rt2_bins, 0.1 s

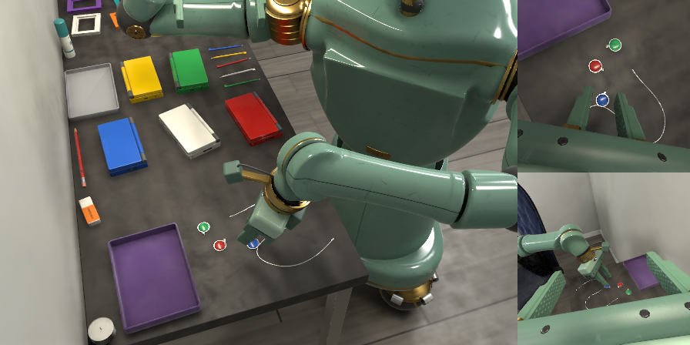R 441 -232 1104, 80 51 -32, 55 -83 5, 110. L 594 -106 832, 5 -44 -90, -99 -12 0, 30. Camera 1016 137 1515, -59 -31 -75, -46 89 -1

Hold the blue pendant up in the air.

0 128 128 128 128 128 128 0 126 128 119 128 128 128 186
